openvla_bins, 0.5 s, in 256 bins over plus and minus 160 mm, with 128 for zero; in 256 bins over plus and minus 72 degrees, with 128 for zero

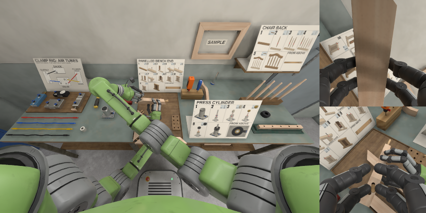R -126 -73 665, 49 2 87, 64 67 -38, 4, tips 19 -10 146, 18 10 147, -18 11 147, -18 -11 147. L -48 -34 782, -13 -88 45, 53 -44 -72, 37, tips 18 25 146, 18 -27 146, -18 -28 146, -18 25 145. Base. Head 0 54. Camera 780, 0 -58 -81

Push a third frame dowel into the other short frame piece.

129 129 131 128 128 128 8 128 128 128 128 128 128 128 128 128 128 128 128 128 128 128 128 128 128 44 128 128 128 128 128 128 128 128 128 128 128 128 128 128 128 128 128
